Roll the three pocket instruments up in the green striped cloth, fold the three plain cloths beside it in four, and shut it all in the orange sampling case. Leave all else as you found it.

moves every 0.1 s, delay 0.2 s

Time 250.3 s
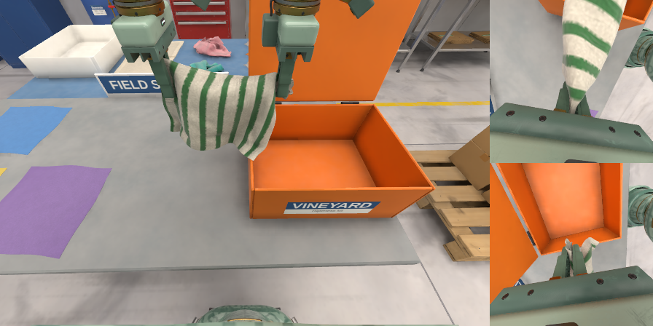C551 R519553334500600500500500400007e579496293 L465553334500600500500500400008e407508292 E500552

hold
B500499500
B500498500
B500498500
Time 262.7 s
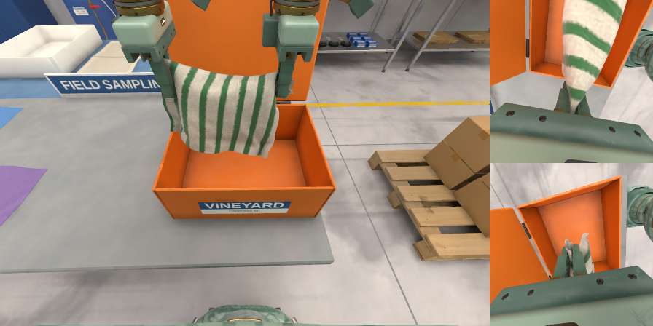C551 R519553334500600500500500400007e579496293 L465553334500600500500500400008e407508292 E500552

B500499500
hold
hold
hold
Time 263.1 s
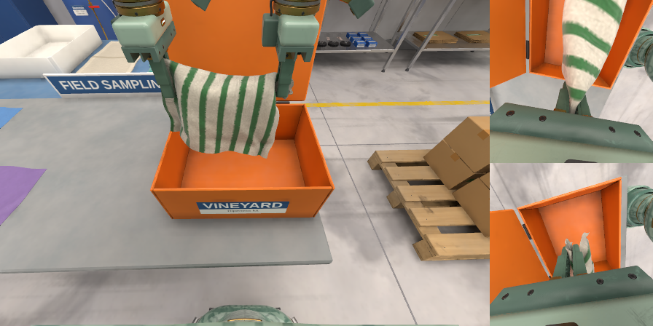C551 R519553334500600500500500400007e579496293 L466553334500600500500500400008e407508292 E500552

B500499500
B500498500
B500497500
B500497500
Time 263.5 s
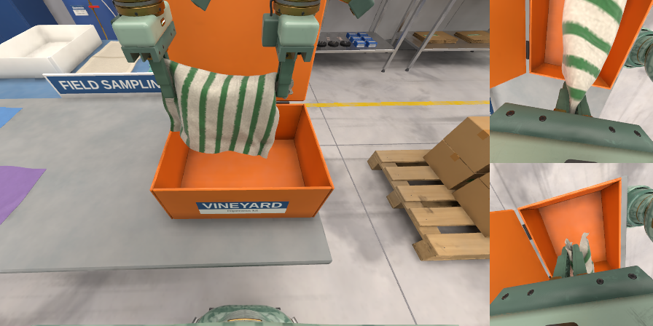C551 R519553334500600500500500400007e580496293 L466553334500600500500500400008e407508292 E500552

B500496500
B500496500
B500495500
B500495500
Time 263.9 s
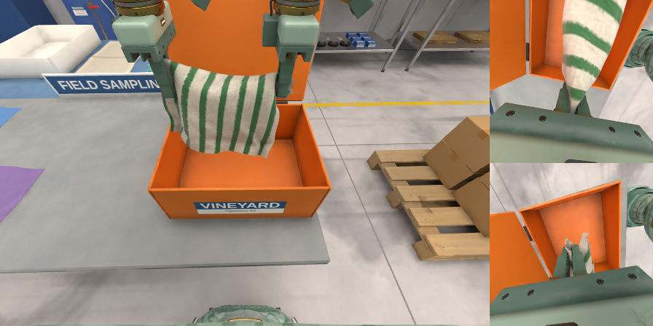C551 R519553334500600500500500400007e579496293 L466553334500600500500500400008e407508292 E500552

B500495500
B500495499
B500495500
B500495500
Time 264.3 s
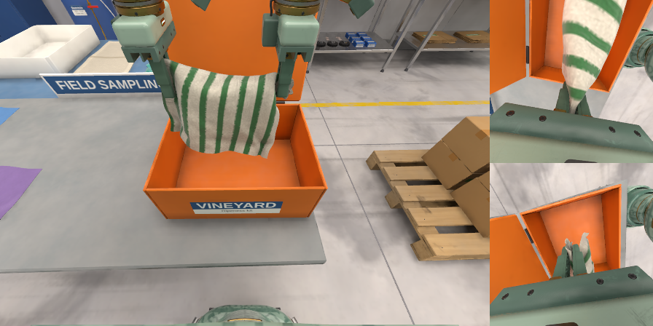C551 R519553334500600500500500400007e579496293 L465553334500600500500500400008e407508292 E500552

B500495500
B500495500
B500495500
B500495500
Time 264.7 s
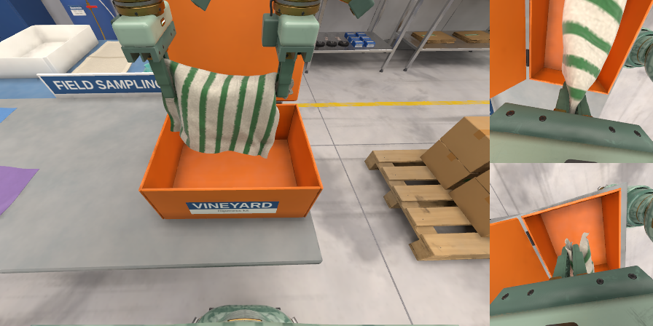C551 R519553334500600500500500400007e579496293 L465553334500600500500500400008e407508292 E500552

B500495500
B500496500
B500497500
hold
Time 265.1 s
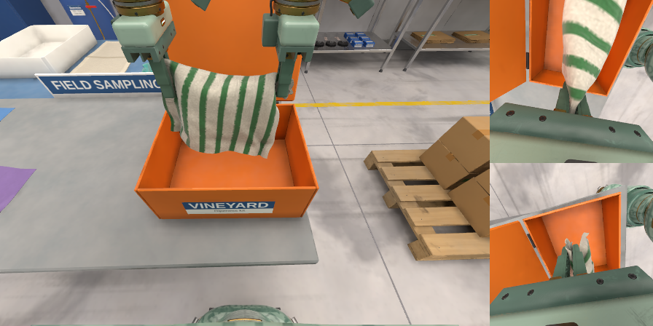C551 R519553334500600500500500400007e579496293 L465553334500600500500500400008e407508292 E500552

B500498500
hold
hold
hold
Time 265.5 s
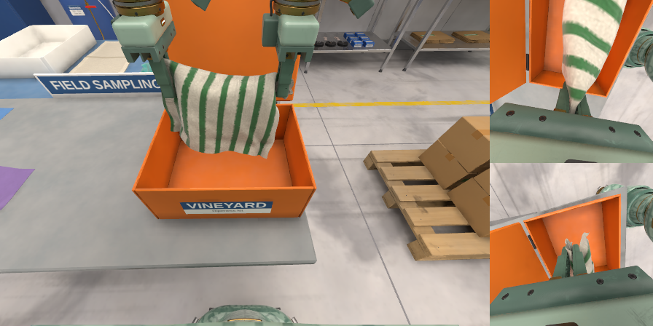C551 R519553334500600500500500400007e579496293 L466553334500600500500500400008e407508292 E500552

hold
hold
hold
hold
